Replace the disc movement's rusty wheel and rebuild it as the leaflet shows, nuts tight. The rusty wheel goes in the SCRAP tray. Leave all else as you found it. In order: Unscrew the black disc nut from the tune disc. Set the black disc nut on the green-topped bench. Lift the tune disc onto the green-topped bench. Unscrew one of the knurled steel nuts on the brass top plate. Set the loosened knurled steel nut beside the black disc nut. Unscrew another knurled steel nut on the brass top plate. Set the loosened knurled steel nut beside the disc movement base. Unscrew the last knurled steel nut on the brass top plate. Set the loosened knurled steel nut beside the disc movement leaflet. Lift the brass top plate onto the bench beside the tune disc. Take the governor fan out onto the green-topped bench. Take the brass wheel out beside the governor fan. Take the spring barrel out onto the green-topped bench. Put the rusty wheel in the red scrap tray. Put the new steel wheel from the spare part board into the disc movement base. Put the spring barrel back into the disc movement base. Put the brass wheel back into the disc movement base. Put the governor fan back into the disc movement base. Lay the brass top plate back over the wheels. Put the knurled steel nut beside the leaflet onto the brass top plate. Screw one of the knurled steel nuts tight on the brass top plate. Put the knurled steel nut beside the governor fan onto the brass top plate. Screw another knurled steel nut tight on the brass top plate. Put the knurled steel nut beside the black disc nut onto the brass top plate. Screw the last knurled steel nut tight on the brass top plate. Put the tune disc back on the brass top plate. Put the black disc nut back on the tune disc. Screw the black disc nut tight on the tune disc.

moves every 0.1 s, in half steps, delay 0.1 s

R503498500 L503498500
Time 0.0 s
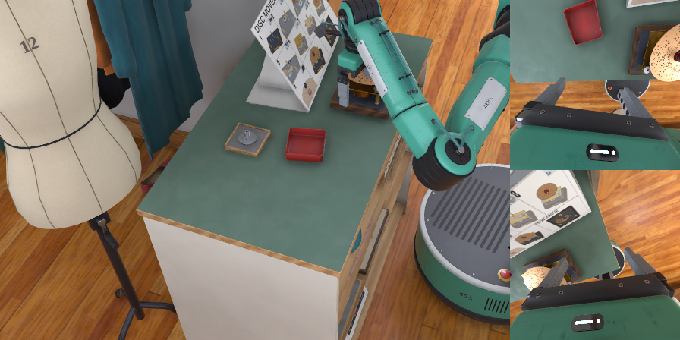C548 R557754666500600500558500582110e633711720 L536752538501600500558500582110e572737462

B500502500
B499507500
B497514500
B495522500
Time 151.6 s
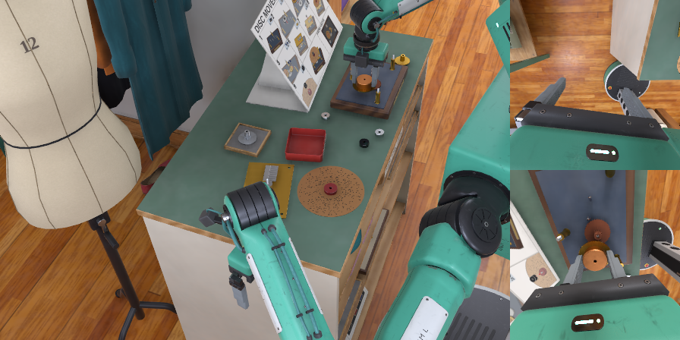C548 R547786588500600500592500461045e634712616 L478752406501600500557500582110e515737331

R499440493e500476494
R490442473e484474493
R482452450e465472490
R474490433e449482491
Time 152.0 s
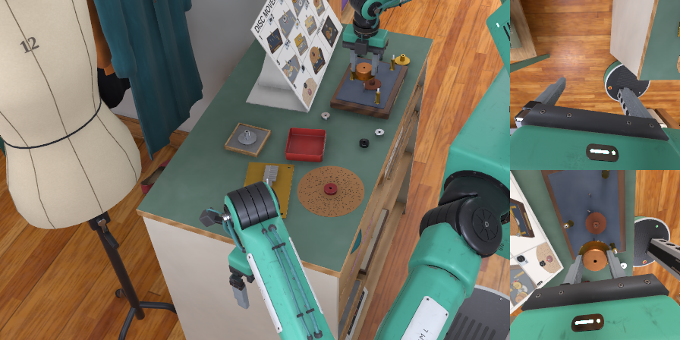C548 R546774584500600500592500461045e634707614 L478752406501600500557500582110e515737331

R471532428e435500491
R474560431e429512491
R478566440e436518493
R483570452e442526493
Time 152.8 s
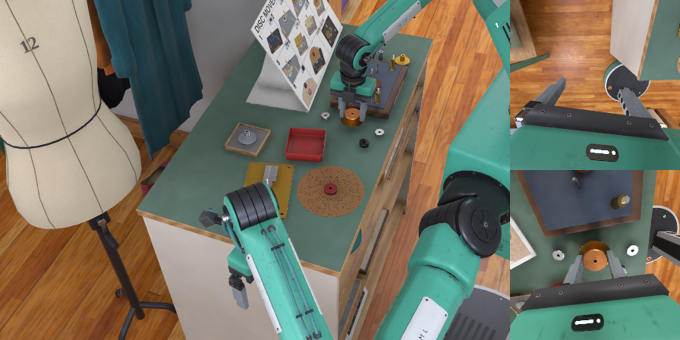C548 R537797562500600500592500461045e611711611 L477752406501600500557500582110e515737331

R503518500
R503506500
R503502500
hold
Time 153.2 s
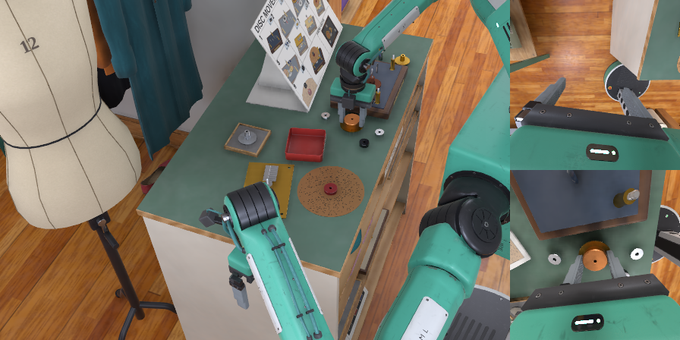C548 R537801562500600500592500461045e610714611 L478752406501600500557500582110e515737331

hold
R503502500500500500513
hold
hold
hold
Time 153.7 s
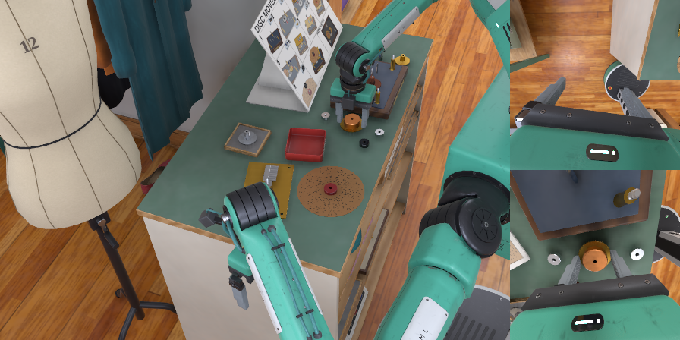C548 R537801562500600500592500461058e609714611 L478752406501600500557500582110e515737331

R504490501
R504478501
R503458503
R506434506
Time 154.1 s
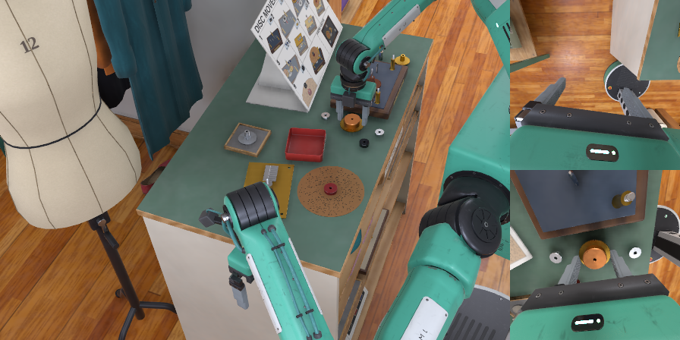C548 R537798562500600500592500461058e610713611 L478752406501600500557500582110e515737331

R513422518500500500468
R522424540e551470506
R535440561e566480510
R542466577e576498515
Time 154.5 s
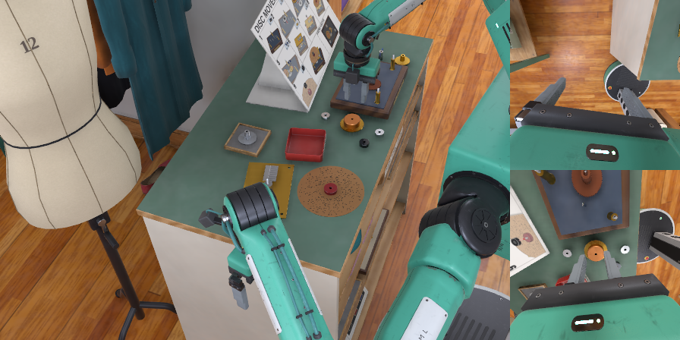C548 R540782568500600500592500461026e618707612 L478752406501600500557500582110e515737331

R548486588e582510515
R549496589
R545506582
R538514567500500500500
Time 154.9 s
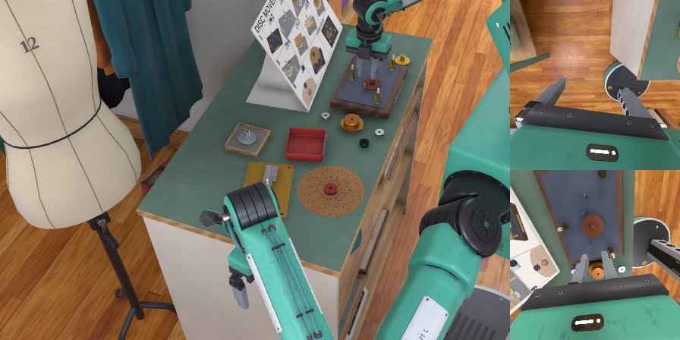C548 R550779587500600500592500461026e636709615 L478752406501600500557500582110e515737331

R528518545
R513520521
R504516504
R501506499
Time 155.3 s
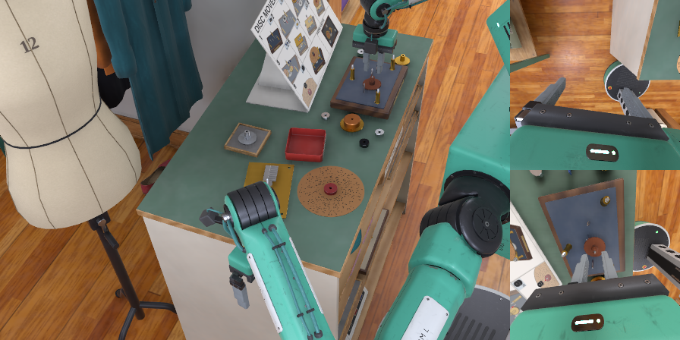C548 R554783595500600500592500461026e644713616 L478752406501600500557500582110e515737331

R501500499
hold
hold
hold
R503508500
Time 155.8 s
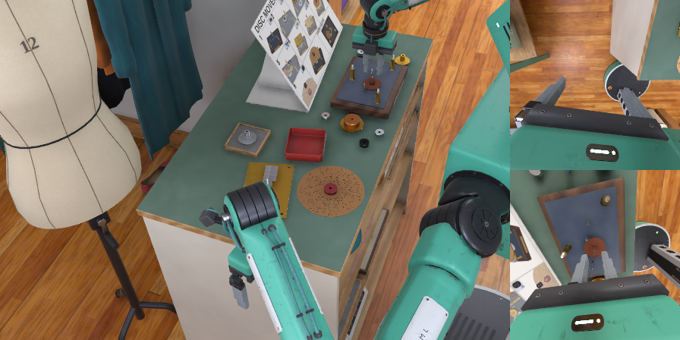C548 R554784595500600500592500461026e644713616 L478752406501600500557500582110e515737331

R503518500
R503526500
R501528499e493504501
R501524499e489502500
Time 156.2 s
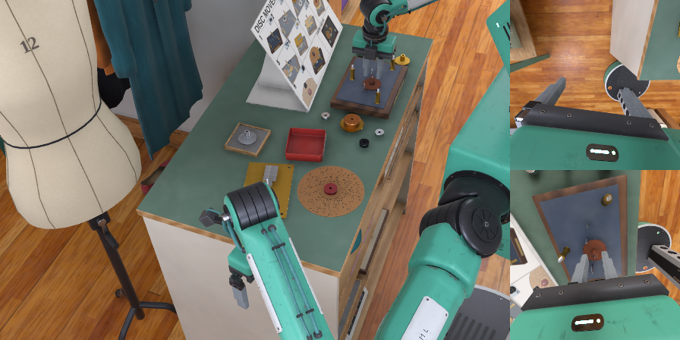C548 R554789595500600500592500461026e644715616 L478752406501600500557500582110e515737331

R501518499
R503510500
R503502500
hold
